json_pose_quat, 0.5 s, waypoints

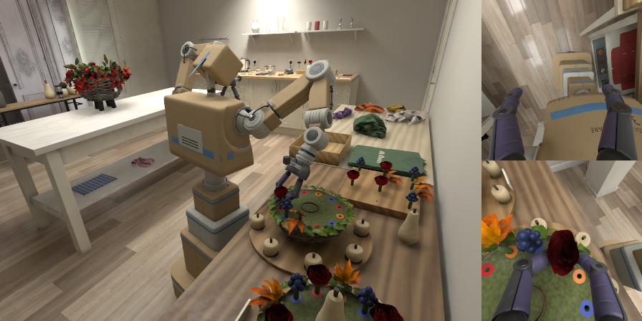R -117 -515 144, -60 14 -79, 23 97 0, 3, tips 0 -10 146, 0 10 146. L 251 130 315, 0 0 -100, 0 -100 0, 126, tips 0 75 146, 0 -74 147. Base. Camera -739 -990 648, 62 66 -42, 72 -70 -4
{"right": {"position": [-0.117, -0.515, 0.144], "rotation": [0.322, -0.107, -0.940, -0.038], "gripper": 0.003, "thumb": [0.000, -0.010, 0.146], "index": [0.000, 0.010, 0.146]}, "left": {"position": [0.251, 0.130, 0.315], "rotation": [0.000, -1.000, 0.000, 0.001], "gripper": 0.126, "thumb": [0.000, 0.075, 0.146], "index": [0.000, -0.074, 0.147]}, "base": [0.000, 0.000, 0.000]}

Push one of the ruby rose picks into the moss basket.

{"right": {"position": [-0.117, -0.516, 0.137], "rotation": [0.322, -0.107, -0.940, -0.037], "gripper": 0.000, "thumb": [0.000, -0.005, 0.144], "index": [0.000, 0.005, 0.144]}}
